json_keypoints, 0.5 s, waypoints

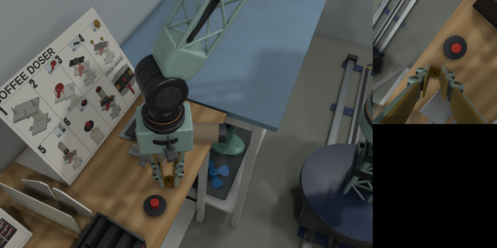R 612 599 832, 0 0 -100, 87 50 0, 24. Camera 368 1021 1629, 27 -58 -77, -91 -41 0
{"arm": {"points": [612.0, 599.0, 952.5, 592.9, 587.9, 832.5, 630.7, 609.7, 832.4]}}

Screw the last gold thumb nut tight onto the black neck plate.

{"arm": {"points": [611.5, 599.2, 1026.3, 602.6, 584.2, 906.3, 620.8, 613.4, 906.3]}}
